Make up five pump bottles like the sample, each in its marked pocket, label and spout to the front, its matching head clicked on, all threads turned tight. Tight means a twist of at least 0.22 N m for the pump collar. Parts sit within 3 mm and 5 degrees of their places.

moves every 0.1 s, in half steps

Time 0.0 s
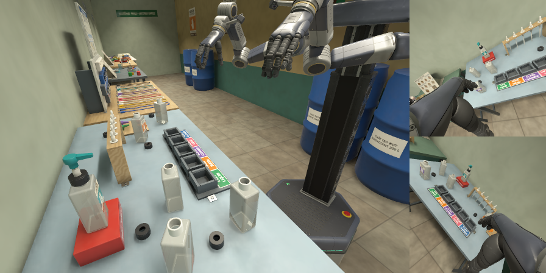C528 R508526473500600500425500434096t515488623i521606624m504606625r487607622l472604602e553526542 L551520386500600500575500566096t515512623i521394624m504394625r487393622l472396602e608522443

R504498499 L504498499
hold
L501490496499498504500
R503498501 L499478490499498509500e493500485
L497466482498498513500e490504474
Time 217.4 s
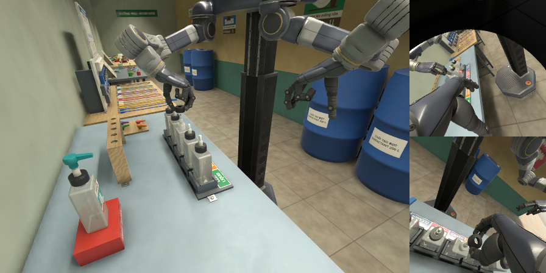C528 R477550405500600500596500528027t515526624i524568625m506568625r490543556l478542551e451507469 L570544369501600500562500421094t515508624i524399625m506399625r490460566l479461560e626514404

hold
hold
R499498504
hold
hold
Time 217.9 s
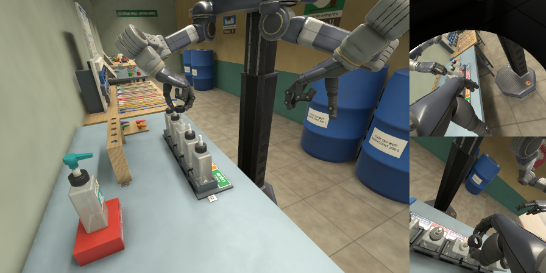C528 R477550405500600500596500527027t515526624i524568625m506568625r490543556l478542551e451507469 L570544369501600500562500421094t515508624i524399625m506399625r490460566l479461560e626514404

hold
R497506505
R495512506
R497524505
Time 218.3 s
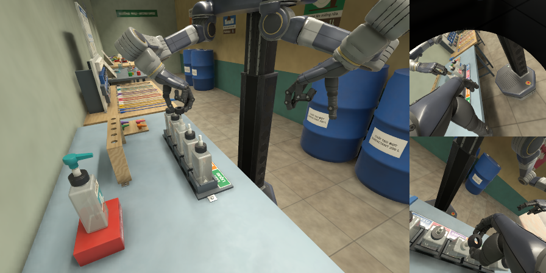C528 R476552405500600500596500527027t515526624i524568625m506568625r490543556l478542551e451508469 L570544369501600500562500421094t515508624i524399625m506399625r490460566l479461560e626514404

R499534504
R501540504
R501538504
R501530504t500515496m500492497
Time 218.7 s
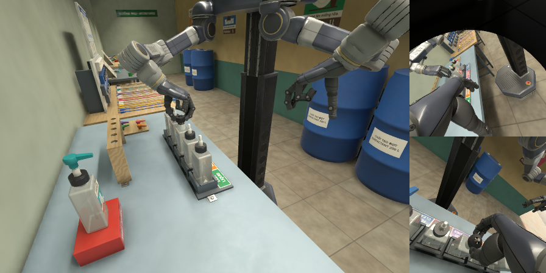C528 R476560406500600500596500527027t515526624i524568625m506568625r490543556l478542551e452512470 L570544369501600500562500421094t515508624i524399625m506399625r490460566l479461560e626514404

R501520502
R501514502
R501508504500504500500
R501504504500522500500
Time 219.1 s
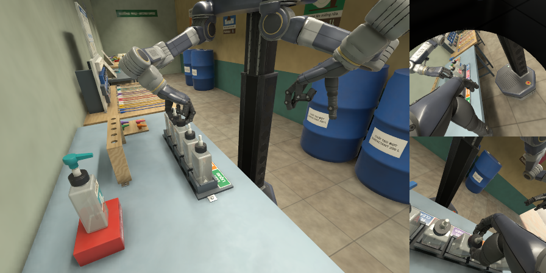C528 R476564405500600500597500524027t514526624i524567625m506568625r490543556l478542551e452514470 L570544369501600500562500421094t515508624i524399625m506399625r490460566l479461560e626514404

R499500504500546500500e467520542
R497500505498574501500
R498500507498596501500t504515496
R500500506500606500500
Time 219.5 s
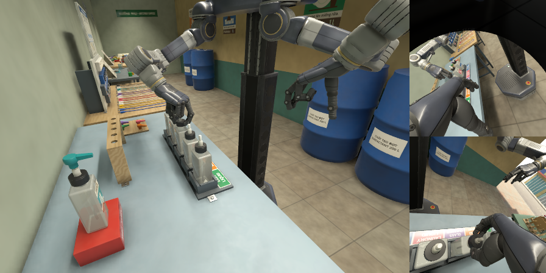C528 R476564406499600500597501476027t513526624i524567625m506568625r490543556l478542551e444521484 L570544369500600500562500421094t515508624i524399625m506399625r490460566l479461560e626514404

R499500504500606500500e474540584
R501500504500604500500
R501502504498600501500
R503502503498598501500
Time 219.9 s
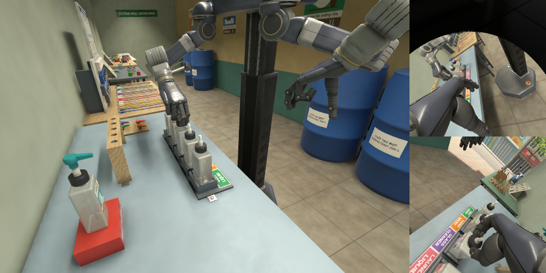C528 R476564406500600500553500415027t515526624i524567625m506568625r490543556l478542551e440529499 L570544369500600500562500421094t515508624i524399625m506399625r490460566l479461560e626514404

R501500504500596500500
R501500504500598500500
R503500501501600502500
R503500501501602502500e536512447
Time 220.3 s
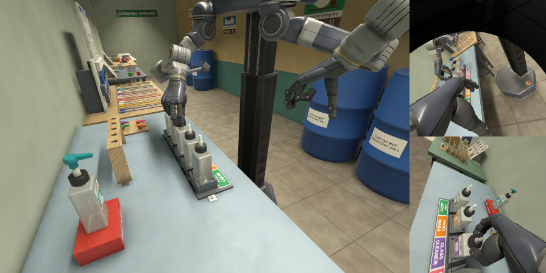C528 R477564406501600500473500404027t515526624i524567625m506568625r490543556l478542551e444535498 L570544369501600500562500421094t515508624i524399625m506399625r490460566l479461560e626514403

R503500501501606502500
R501500502501608502500
R501500502501608502500e559494415
R503500503503592501500
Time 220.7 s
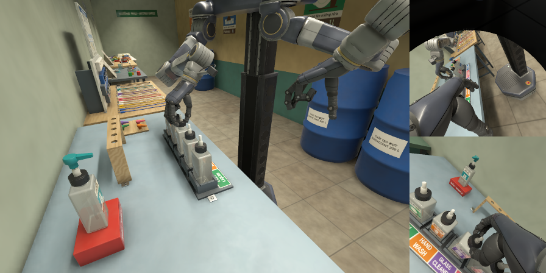C528 R477564406501600499418500443027t515526624i524567625m506568625r490543556l478542551e455535483 L570544369501600500562500421094t515508624i524399625m506399625r490460566l479461560e626514404

R503500503503570501500t503514497m500493498
R501500504503544501500t501506499i499497499m500497499
R499500504501520502500t500499500i500501500m500501500
R499500504500492500500t500499500i500502500m500502500
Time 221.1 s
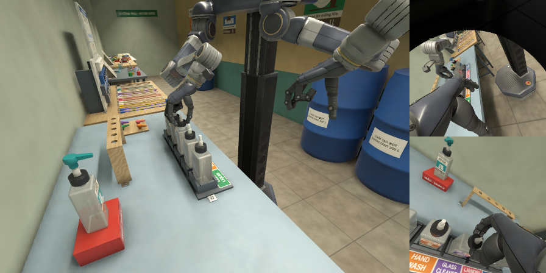C528 R477564406500600500403500475030t514524624i524568625m506569625r490543556l478542551e462534475 L570544369501600500562500421094t515508624i524399625m506399625r490460566l479461560e626514404

R499500504500464500500t500498500i500503500m500503500
R499500504500434500500t500497500i500504500m500504500e455502545
R499500503500410500500t500496500
R499498503500396500500i500503500r500499501l500499501
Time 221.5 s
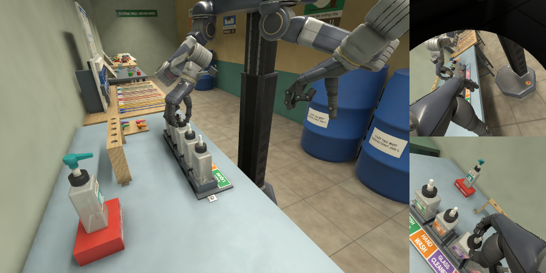C528 R477564406500600501430500429037t515521624i524573625m506573625r490543556l478542551e454535485 L570544369501600500562500421094t515508624i524399625m506399625r490460566l479461560e626514404

R499498504500392500500m500501500r500499502e444496576
R501498504499392498500r500498506l501498505
R501498502499394498500t500499500m500501500r500499504l501499503
R498496501497398499500l501498504
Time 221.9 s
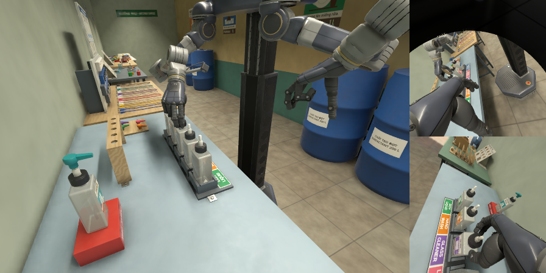C528 R477564406499600501502501400040t515520624i524574625m506574625r490541561l479540555e443533499 L570544369500600500562500421094t515508624i524399625m506399625r490460566l479461560e626514404

R498498501497402499500r500498503l500499504
R498496501499404498500r500498503
R501496502499402498500r500499503l500501503
R501498502499400498500
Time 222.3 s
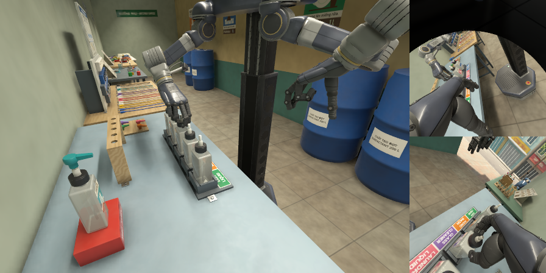C528 R476564406499600501568501427040t514519624i524574625m506574625r490539564l478539559e440528498 L570544369501600500562500421094t515508624i524399625m506399625r490460566l479461560e626514404

R500498500499398498500r500501501l501500501
R502496499499394498500r500501501e522452416
R503498501499392498500r500501501
R501498502499404498500
